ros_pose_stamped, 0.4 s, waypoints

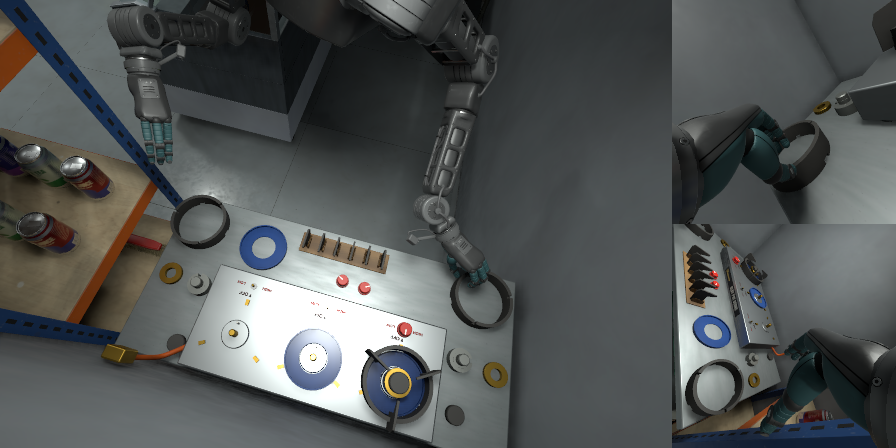R 432 -48 295, 41 2 -91, 30 94 15, 96, tips 15 -12 123, 21 106 124, 4 106 125, -13 107 122. L 66 651 64, 0 44 -90, 1 -90 -44, 28, tips 15 -25 124, 21 -68 126, 4 -68 126, -12 -69 122. Base. Camera 500 552 917, -31 -27 -91, -72 70 4
right_pose: {position: {x: 0.4320, y: -0.0482, z: 0.2945}, orientation: {x: 0.164, y: 0.964, z: 0.044, w: 0.203}}
right_gripper: {position: 0.0960}
right_thumb: {thumb_x: 0.0149, thumb_y: -0.0120, thumb_z: 0.1231}
right_index: {index_x: 0.0211, index_y: 0.1056, index_z: 0.1242}
right_middle: {middle_x: 0.0039, middle_y: 0.1063, middle_z: 0.1253}
right_ring: {ring_x: -0.0125, ring_y: 0.1067, ring_z: 0.1216}
left_pose: {position: {x: 0.0662, y: 0.6507, z: 0.0643}, orientation: {x: -0.975, y: -0.004, z: -0.002, w: 0.224}}
left_gripper: {position: 0.0280}
left_thumb: {thumb_x: 0.0149, thumb_y: -0.0253, thumb_z: 0.1244}
left_index: {index_x: 0.0207, index_y: -0.0682, index_z: 0.1258}
left_middle: {middle_x: 0.0039, middle_y: -0.0685, middle_z: 0.1255}
left_ring: {ring_x: -0.0124, ring_y: -0.0688, ring_z: 0.1220}
base: {forward: 0.0000, left: 0.0000, turn_left: 0.000}

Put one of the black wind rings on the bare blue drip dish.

right_pose: {position: {x: 0.4320, y: -0.0479, z: 0.2944}, orientation: {x: 0.164, y: 0.964, z: 0.044, w: 0.203}}
left_pose: {position: {x: 0.0680, y: 0.6496, z: 0.0380}, orientation: {x: -0.974, y: -0.003, z: 0.001, w: 0.227}}
left_gripper: {position: 0.0126}
left_thumb: {thumb_x: 0.0150, thumb_y: -0.0331, thumb_z: 0.1245}
left_index: {index_x: 0.0207, index_y: -0.0576, index_z: 0.1259}
left_middle: {middle_x: 0.0039, middle_y: -0.0594, middle_z: 0.1256}
left_ring: {ring_x: -0.0124, ring_y: -0.0592, ring_z: 0.1211}
base: {forward: 0.0000, left: 0.0001, turn_left: 0.000}
